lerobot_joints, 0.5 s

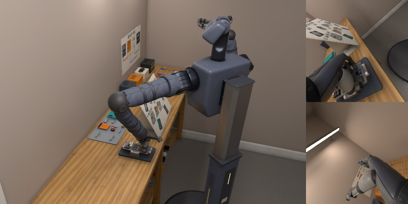R joints 34 34 18 130 48 -68 97, 527 -295 632, 63 77 11, 77 -64 5, 96, tips 15 -12 123, 21 106 124, 4 106 125, -13 107 122, -28 104 102. L joints 48 91 -125 125 -66 -17 104, 204 317 40, 7 3 -100, -66 75 -3, 11, tips 17 -28 107, 18 -65 108, 6 -44 74, -10 -40 66, -21 -39 59. Torso joints 827. Base. Camera -921 1058 1135, 71 -49 -50, -55 -83 4
{"right_j1.pos": 34.5, "right_j2.pos": 33.6, "right_j3.pos": 18.2, "right_j4.pos": 129.6, "right_j5.pos": 47.8, "right_j6.pos": -68.4, "right_j7.pos": 97.4, "right_grip.pos": 100, "right_thumb_x.pos": 14.9, "right_thumb_y.pos": -12.1, "right_thumb_z.pos": 123.1, "right_index_x.pos": 21.1, "right_index_y.pos": 105.6, "right_index_z.pos": 124.2, "right_middle_x.pos": 3.9, "right_middle_y.pos": 106.3, "right_middle_z.pos": 125.3, "right_ring_x.pos": -12.5, "right_ring_y.pos": 106.7, "right_ring_z.pos": 121.6, "right_little_x.pos": -28.1, "right_little_y.pos": 104.4, "right_little_z.pos": 102.2, "left_j1.pos": 47.8, "left_j2.pos": 91.4, "left_j3.pos": -124.7, "left_j4.pos": 124.9, "left_j5.pos": -65.7, "left_j6.pos": -16.9, "left_j7.pos": 103.7, "left_grip.pos": 12, "left_thumb_x.pos": 17.0, "left_thumb_y.pos": -28.3, "left_thumb_z.pos": 106.8, "left_index_x.pos": 17.8, "left_index_y.pos": -65.3, "left_index_z.pos": 107.7, "left_middle_x.pos": 6.2, "left_middle_y.pos": -43.7, "left_middle_z.pos": 74.0, "left_ring_x.pos": -9.7, "left_ring_y.pos": -40.2, "left_ring_z.pos": 65.6, "left_little_x.pos": -21.4, "left_little_y.pos": -38.8, "left_little_z.pos": 58.5, "t1.pos": 827.3, "forward.pos": 0.0, "left.pos": 0.0, "turn_left.pos": 0.0}

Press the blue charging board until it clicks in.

{"right_j1.pos": 34.5, "right_j2.pos": 33.6, "right_j3.pos": 18.2, "right_j4.pos": 129.6, "right_j5.pos": 47.7, "right_j6.pos": -68.4, "right_j7.pos": 97.3, "right_grip.pos": 100, "right_thumb_x.pos": 14.9, "right_thumb_y.pos": -12.0, "right_thumb_z.pos": 123.1, "right_index_x.pos": 21.1, "right_index_y.pos": 105.6, "right_index_z.pos": 124.2, "right_middle_x.pos": 3.9, "right_middle_y.pos": 106.3, "right_middle_z.pos": 125.3, "right_ring_x.pos": -12.6, "right_ring_y.pos": 106.7, "right_ring_z.pos": 121.6, "right_little_x.pos": -28.1, "right_little_y.pos": 104.3, "right_little_z.pos": 102.2, "left_j1.pos": 48.0, "left_j2.pos": 92.9, "left_j3.pos": -123.3, "left_j4.pos": 125.9, "left_j5.pos": -63.6, "left_j6.pos": -13.6, "left_j7.pos": 99.9, "left_grip.pos": 12, "left_thumb_x.pos": 17.0, "left_thumb_y.pos": -28.0, "left_thumb_z.pos": 107.2, "left_index_x.pos": 17.5, "left_index_y.pos": -65.3, "left_index_z.pos": 107.6, "left_middle_x.pos": 6.2, "left_middle_y.pos": -43.9, "left_middle_z.pos": 73.6, "left_ring_x.pos": -9.8, "left_ring_y.pos": -40.2, "left_ring_z.pos": 66.2, "left_little_x.pos": -21.3, "left_little_y.pos": -38.8, "left_little_z.pos": 59.4, "t1.pos": 827.3, "forward.pos": -0.1, "left.pos": 0.0, "turn_left.pos": 0.0}
